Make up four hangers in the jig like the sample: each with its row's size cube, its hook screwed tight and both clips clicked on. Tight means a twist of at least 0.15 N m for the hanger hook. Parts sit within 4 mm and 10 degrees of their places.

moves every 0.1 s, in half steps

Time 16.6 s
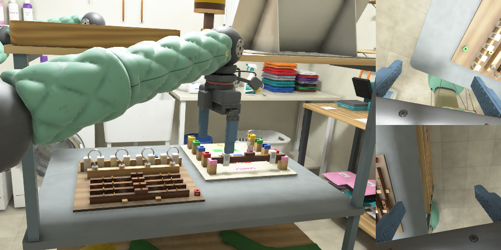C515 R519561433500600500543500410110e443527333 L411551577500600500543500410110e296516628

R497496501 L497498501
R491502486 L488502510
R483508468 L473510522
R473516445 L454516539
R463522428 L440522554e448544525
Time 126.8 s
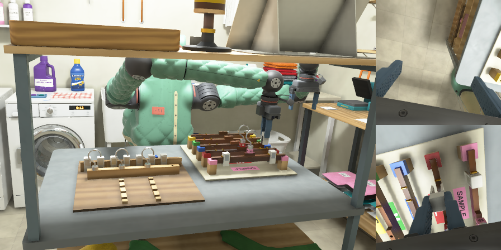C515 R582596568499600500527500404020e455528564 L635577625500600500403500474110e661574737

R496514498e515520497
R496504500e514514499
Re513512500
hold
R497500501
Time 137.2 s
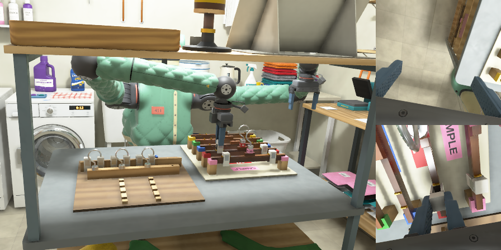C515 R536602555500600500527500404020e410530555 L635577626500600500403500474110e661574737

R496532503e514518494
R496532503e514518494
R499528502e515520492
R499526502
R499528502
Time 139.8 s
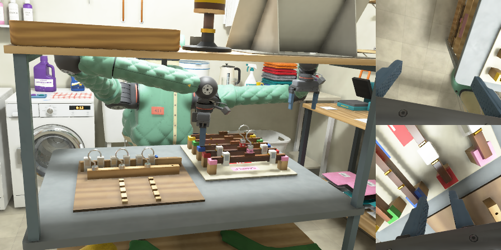C515 R516604558500600500482500402034e391525559 L635577626500600500403500474110e661574737

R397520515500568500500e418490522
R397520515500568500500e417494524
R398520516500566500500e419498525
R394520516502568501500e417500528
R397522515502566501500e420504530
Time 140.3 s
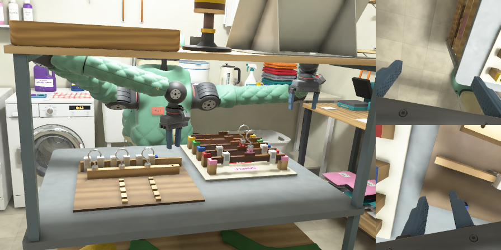C515 R488610562500600500426500432034e365523567 L635577626500600500404500474110e661574737

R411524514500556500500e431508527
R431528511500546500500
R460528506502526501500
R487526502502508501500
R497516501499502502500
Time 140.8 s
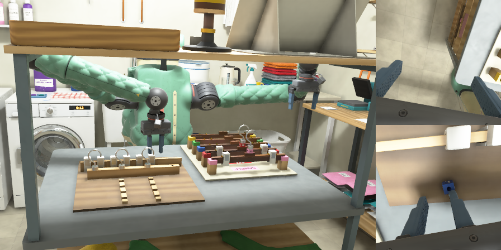C515 R473618564500600501408501461034e353526572 L635577626500600500404500474110e661574737

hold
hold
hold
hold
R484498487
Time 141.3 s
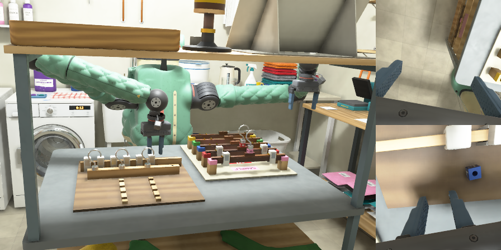C515 R473618564500600500408500461034e353526572 L635577626500600500403500474110e661574737

R471500473
R462500466e471516507
R461498463501498498500e472514510
R469496472
R478498482
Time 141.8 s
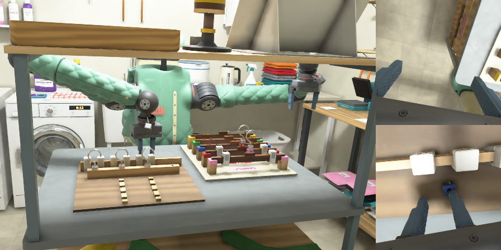C515 R465619556501600501408501460034e344529575 L635577626500600500403500474110e661574737

R489498492
hold
R497496501
hold
R496498500
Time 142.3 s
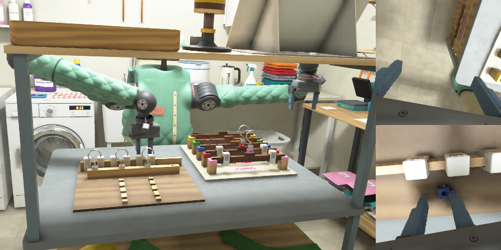C515 R463618555500600501408501460034e343530576 L635577626500600500404500474110e661574737

R490498493
R486498488499502502500
R489498492
hold
hold
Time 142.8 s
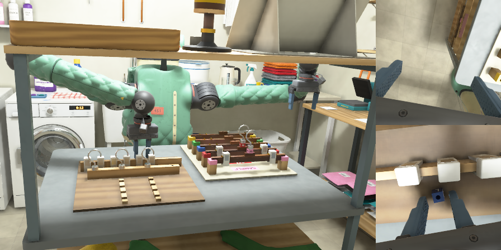C515 R462619553499600500408500461034e342530576 L635577626500600500403500474110e661574737

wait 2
R497498501
R497502501
R497508501
R499510502
R499508502
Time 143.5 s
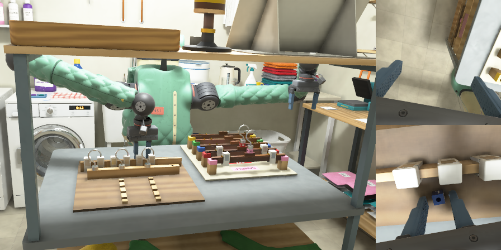C515 R462620553499600500408500461034e342531575 L635577626500600500403500474110e661574737

R497508501
R497510501
R496510503
hold
R497500501
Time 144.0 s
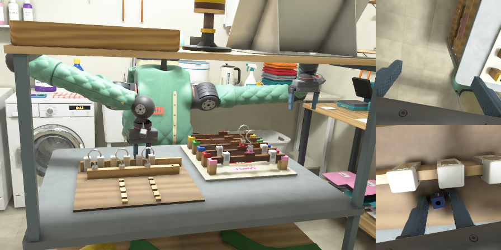C515 R462623553499600500408500461034e342532575 L635577626500600500403500474110e661574737

hold
hold
R499496502499502497466
hold
R497498501500500500500
hold
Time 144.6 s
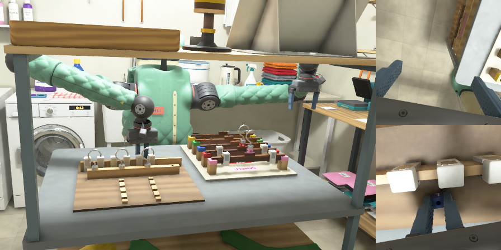C515 R462623553500600500408500462017e342533575 L635577626500600500403500474110e661574737

hold
hold
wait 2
R499476502e509488500
R507454504e512476504
R532442512e535468494
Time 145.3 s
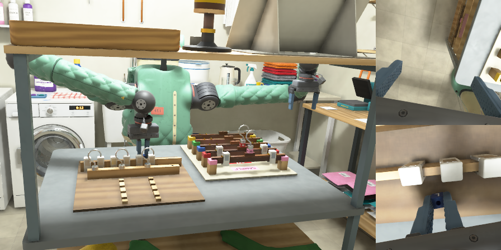C515 R463617553500600500408500462017e342530576 L635577626500600500404500474110e661574737

R559444520500502500500e562464481
R582458525500504500500e583464472
R592472527500504500500e594468468
R598478529501504498500e603470469
R595480530501504498500e601474472
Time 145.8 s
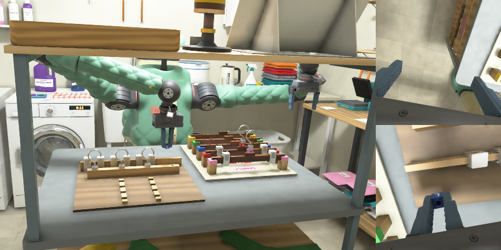C515 R488608560500600500406500465017e363519570 L635577625500600500403500474110e661574737

R595480530e604478474
R597480531498504499500e605480477
R596480528e604482483
R598478529501504498500e607484487
R595480530501504498500e602488491
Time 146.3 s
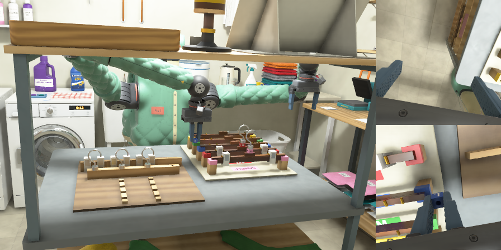C515 R515603567500600500405500468017e391512566 L635577626500600500403500474110e661574737

R595480530501504498500e606492493
R596480528498504499500e608494497
R594480527498504499500e604496501
R595480530501504498500e606498505
R593482529501504498500e604502505
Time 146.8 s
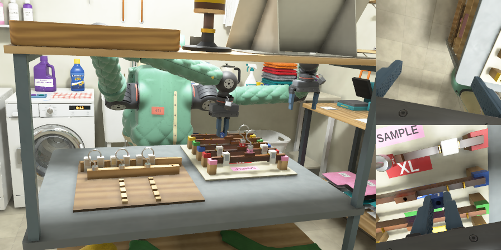C515 R542598575500600501404500472017e417508567 L635577626500600500403500474110e661574737

R583490526e595506505
R564502520498502499500
R535514512
R511522506
R497514501
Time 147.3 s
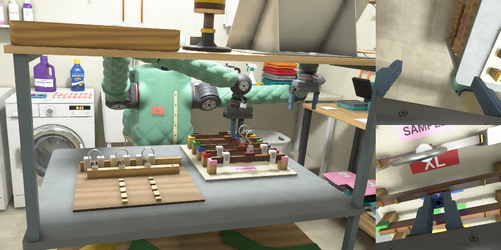C515 R554601579500600500404500473017e432509568 L635577625500600500403500474110e661574737

hold
hold
hold
hold
R497498501
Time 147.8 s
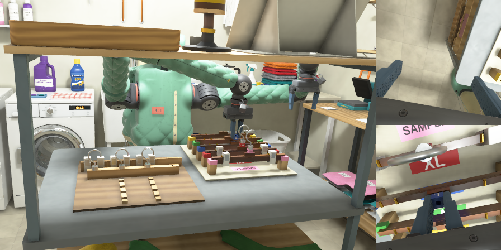C515 R554601579500600500404500473017e433510568 L635577626500600500404500474110e661574737

R497502501
R497504501
R496506503
R498508504
hold
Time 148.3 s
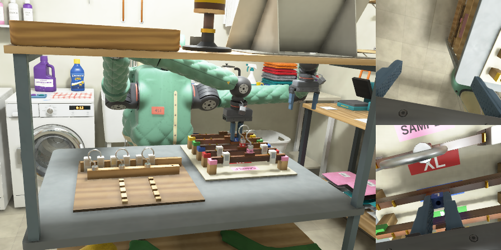C515 R554603579500600500404500473017e433511567 L635577626500600500403500474110e661574737

R497500501
R497498501
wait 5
R497496501500500500515
hold
hold
hold
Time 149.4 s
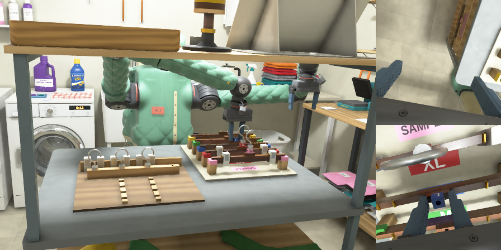C515 R554603578500600500404500473032e433511567 L635577626500600500403500474110e661574737

hold
hold
R497486501
R494468499500498500500
R476460490500490500500
R446468469501474498500
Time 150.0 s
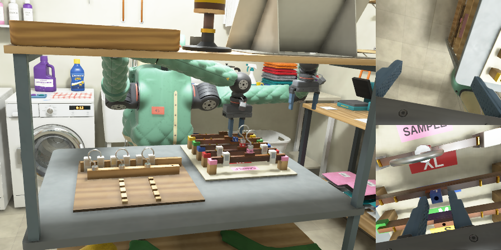C515 R552598578500600500405500470032e430510567 L635577626500600500403500474110e661574737

R421480453501460498500e426526474
R411490446500456500500e422528477
R409494445500452500500e419534477
R413496447500452500500
R411494446499452502500
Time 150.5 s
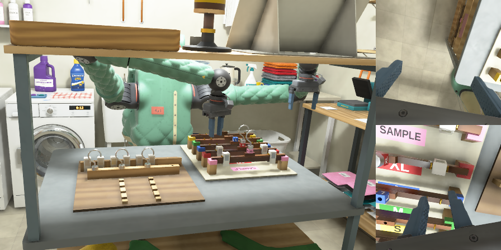C515 R530596563501600500425501434032e404517562 L635577626500600500403500474110e661574737

R409494445499452502500e421538487
R411494446500454500500e422534493
R408494447500452500500e421538494
R410494448500454500500e427540497
R411494446500454500500e429540501
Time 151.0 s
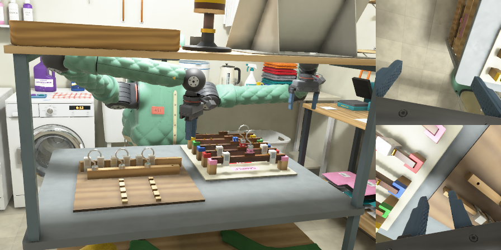C515 R505595548501600501462501407032e379527561 L635577626500600500403500474110e661574737

R413496447499454502500e432536505
R411496446497452501500e435536506
R411494446498452499500e436536509
R413496447500454500500e440534511
R416502449499456502500e450534509
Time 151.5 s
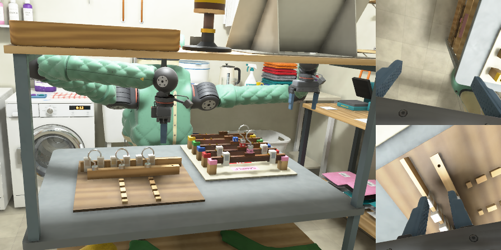C515 R481594532501600500506500400032e358536565 L635577626500600500403500474110e661574737

R431510459499464502500e460532506
R452524472500474500500e474530502
R477540488500488500500
R494550499
R499552502
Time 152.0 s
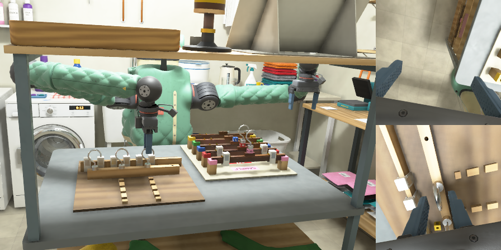C515 R470603526500600500526500403032e350543566 L635577626500600500404500474110e661575737

R498546504
R496534503e506512492
R497520501
R499508502
hold
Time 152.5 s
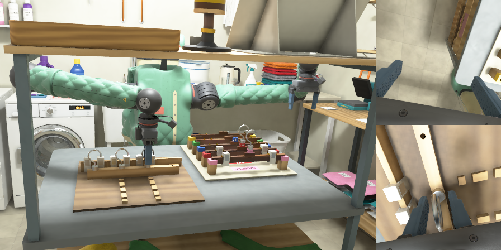C515 R470612526500600500526500403032e350546565 L635577626500600500403500474110e661574737

hold
hold
R497496501500500500468
hold
hold
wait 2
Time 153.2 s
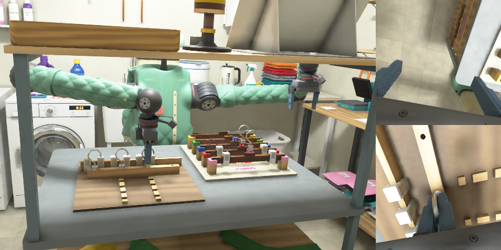C515 R470612526500600500526500403004e350546565 L635577626500600500403500474110e661574737

hold
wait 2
R499476502
R499454502
R498440504
R503436506e512474502
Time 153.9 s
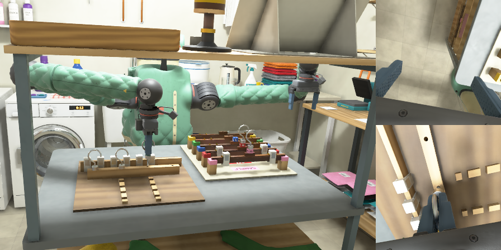C515 R471602526500600500526500403004e350544565 L635577626500600500403500474110e661574737

R529448522500498500500e533472493
R558462540500494500500e555476482
R579472551500494500500e570478476
R586478555500494500500e577478475
R585482557500494500500e580480477
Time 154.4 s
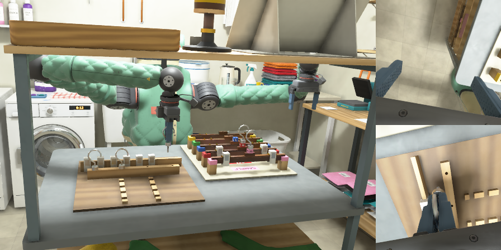C515 R490594537499600500531500405004e363536562 L635577626500600500404500474110e661574737

R583482558501494498500e581480480
R584480559499496497500e583482481
R585480557499496497500e588482483
R585482557500494500500e592484485
R584482556500494500500e591486487
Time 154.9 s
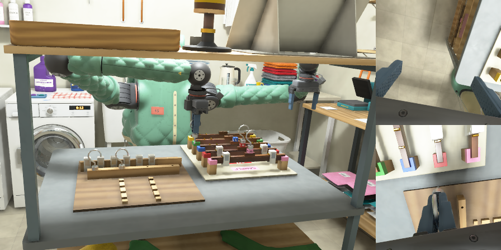C515 R514589553500600500535500406004e385529558 L635577626500600500403500474110e661574737

R584482556501494498500e593486491
R584482556501494498500e594488493
R584480559500494500500e598488498
R584480556500494500500e598486503
R584482556500494500500e597490504
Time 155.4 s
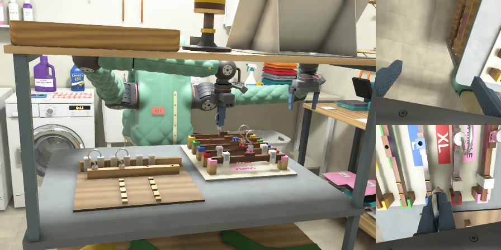C515 R538585568499600500541501409004e410523558 L635577626500600500403500474110e661574737

R580484554499496497500e595496505
R571492549499496497500e587500508
R558500540500496500500e576504506
R532512524e552512500
R510518510e525516495
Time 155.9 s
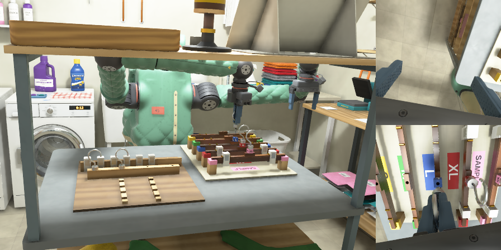C515 R554585578499600500543500410004e428521560 L635577626500600500403500474110e661574737

R501512503e514516494
R497502501e513510498
hold
hold
hold
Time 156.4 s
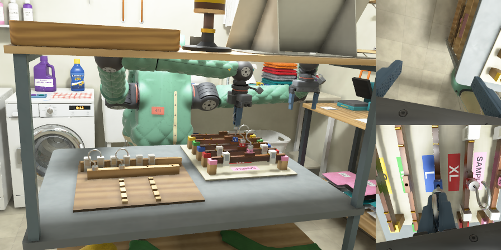C515 R554587578500600500543500410004e429522560 L635577626500600500404500474110e661574737

hold
R497500501
R498502504
R498506504
R496506503
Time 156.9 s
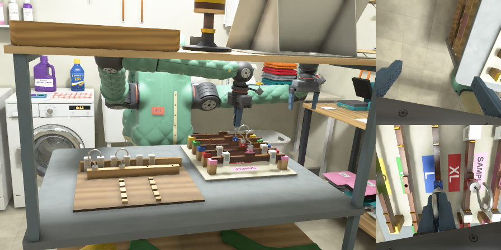C515 R554589578500600500543500410004e429523560 L635577626500600500403500474110e661574737

R497508501
R497508501
R496508503
R496506503499498497500
R499508502
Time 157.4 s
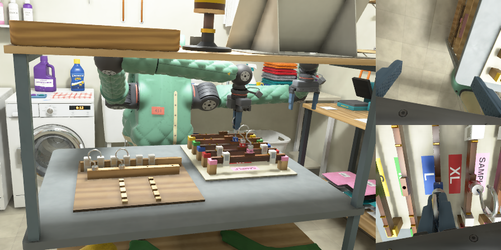C515 R554591578501600500544500410004e429525559 L635577626500600500403500474110e661574737

R499508502500500500500
R497508501
R497508501
R496508503
R496508503
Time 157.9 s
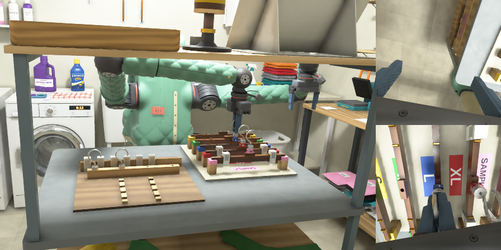C515 R554595579500600500544500410004e429526558 L635577626500600500404500474110e661574737

R497508501e513506498
hold
R497496501
hold
hold
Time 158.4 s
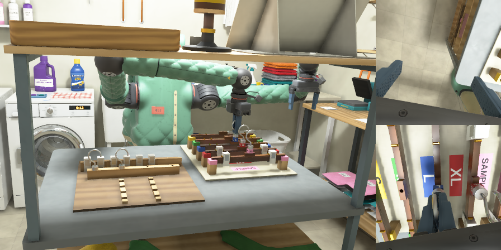C515 R554595578500600500544500410004e429526558 L635577626500600500403500474110e661574737

hold
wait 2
R499498502498516499500
R499498502500538500500
R497498501501564498500
R497498501500586500500e511472517
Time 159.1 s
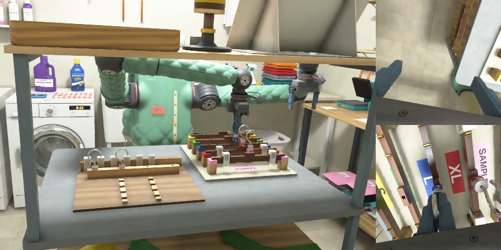C515 R554595578500600500525500403004e430524559 L635577626500600500403500474110e661574737

R499498502498598499500
R499498502498600499500e515462524
R497498501500598500500
R497498501500598500500e517460527
R497498501498598499500
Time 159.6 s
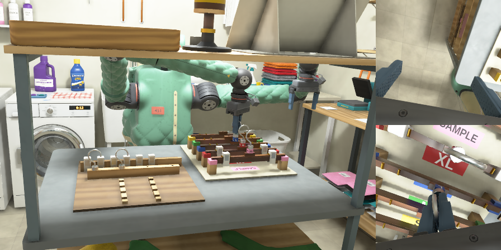C515 R554595578500600500431500428004e431511567 L635577626500600500403500474110e661574737

R497498501498600499500e521456534
R497498501500600500500e524454536
R497498501500598500500
R497498501498598499500e528456542
R497498501498598499500
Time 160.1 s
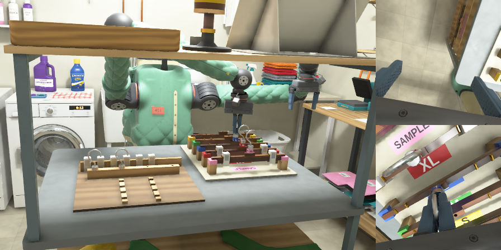C515 R554595579500600500401500514004e434497578 L635577626500600500403500474110e661574737

R497498501500600500500e534456547
R497498501500598500500
R497500501498600499500e541458556
R496500503498600499500e543458559
R497500501500600500500e547462561
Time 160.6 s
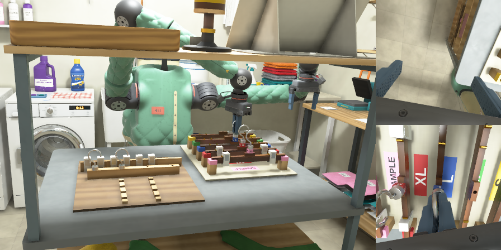C515 R554595579500600500454500589004e441483593 L635577626500600500403500474110e661574737

R497500501500592500500
R497500501500556500500
R497500501498520499500
hold
hold
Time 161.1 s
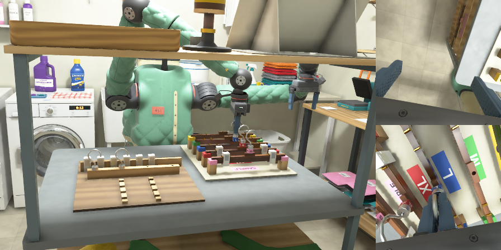C515 R554596578500600500497500600004e445477602 L635577626500600500403500474110e661574736

R497496501500500500500
hold
hold
hold
R496498503498496499540
R496500503500490500540
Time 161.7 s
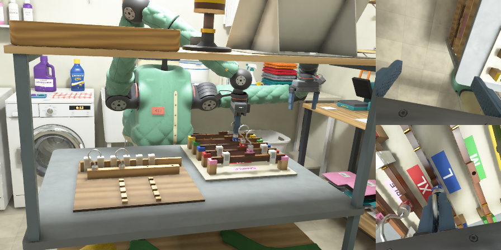C515 R554596578500600500497500600004e445477602 L635577626500600500403500474110e661574737

R497500501500478500540
R498498499500462500540
R497498501500432500521e491540450
R496498503500406500500
R498496504500396500500e482560427
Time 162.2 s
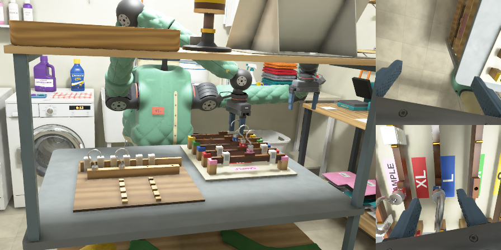C515 R554596579500600500448500585057e440485592 L635577626500600500403500474110e661574736

R497496501500392500500e485562431
R499498502500390500500
R499498502501392498500e488568437
R497498501501392498500
R496498503500390500500e496566448
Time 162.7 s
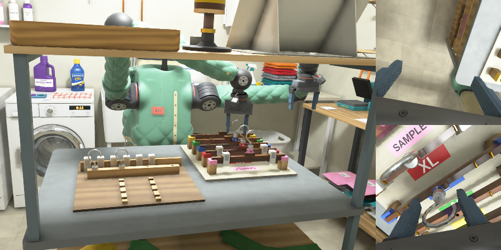C515 R554596578500600500400500500057e433500575 L635577626500600500403500474110e661574737

R496498503500390500500
R499496502500392500500e502562458
R499498502500394500500
R498498504498392499500e505560464
R496498503500394500500
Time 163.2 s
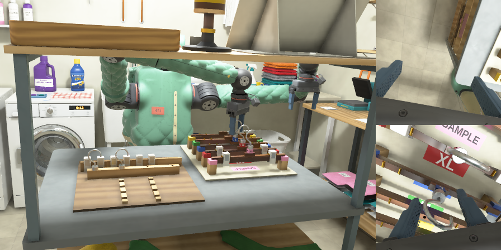C515 R554596579500600500441500419057e430515564 L635577626500600500403500474110e661574737

R496496503500392500500e509558471
R497498501500392500500
R497498501498392499500e510552476
R497498501500390500500
R497496501500390500500e513550480
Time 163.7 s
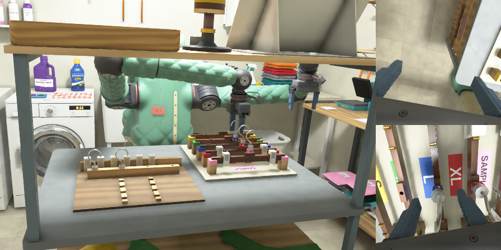C515 R554596579500600500548500412057e429529557 L635577626500600500403500474110e661574737

R497498501500392500500
R498498504498390499500e513546484
R499500502498394499500
R499496502500392500500e514544487
R497498501500390500500
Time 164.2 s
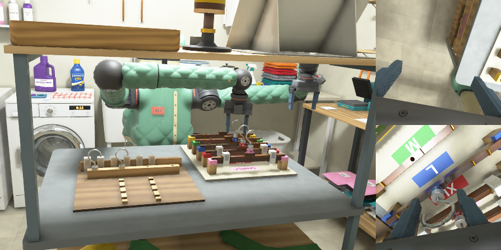C515 R554596578500600500600500495057e430540553 L635577626500600500403500474110e661574737

R496496503500390500500e513542489
R496498503500390500500e514538491
R496498503500392500500
R497498501500392500500e515538492
R497498501498398499500
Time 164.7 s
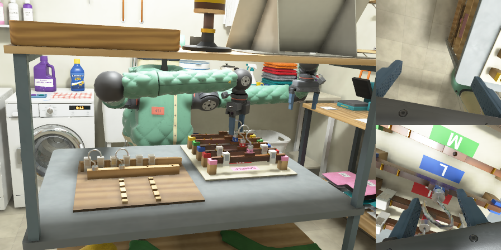C515 R554596578500600500555500584057e431550550 L635577626500600500404500474110e661574737

R499496502498438499500
R497498501500478500500
R497496501
hold
hold
hold
